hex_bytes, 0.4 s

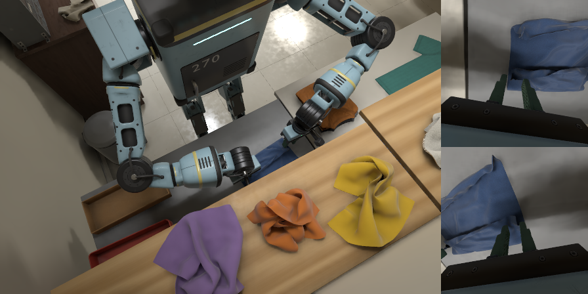R 37 994 279, 9 99 4, -88 10 -47, 22. L 212 998 413, -16 98 -8, -87 -18 -46, 30. Base. Camera 1045, -5 93 37, 100 6 0

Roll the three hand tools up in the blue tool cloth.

82D8348649468027FFCDB81F7C784D5D17FE804B9B800800800
